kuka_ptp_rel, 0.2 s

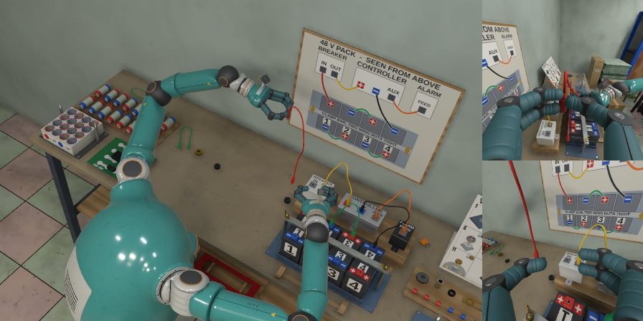R joints 98 78 -65 110 -78 16 -93, 597 -64 278, 54 81 -24, 83 -56 -1, 42, tips 0 -30 130, 12 29 131, -12 29 131. L joints 116 81 -53 98 -63 42 -94, 569 106 481, 56 -80 -23, -82 -57 -1, 3, tips 0 11 131, 12 -7 131, -12 -10 132. Torso joints 423. Base. Camera -196 -925 1603, 34 59 -73, 89 -45 5

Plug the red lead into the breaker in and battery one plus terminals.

R: PTP_REL {A1 0.71, A2 -0.52, A3 -1.41, A4 -0.08, A5 -2.33, A6 -0.54, A7 2.35}
R: GRIP(41.6)
L: PTP_REL {A1 2.93, A2 -4.08, A3 -2.86, A4 -0.36, A5 -5.11, A6 -1.53, A7 5.28}
L: GRIP(0.0)
L: SET_thumb({thumb_x 0.0, thumb_y 2.4, thumb_z 4.1})
L: SET_index({index_x 0.0, index_y -2.0, index_z 2.1})
L: SET_middle({middle_x 0.0, middle_y -2.5, middle_z 2.7})
SET_torso({t1 1.0})
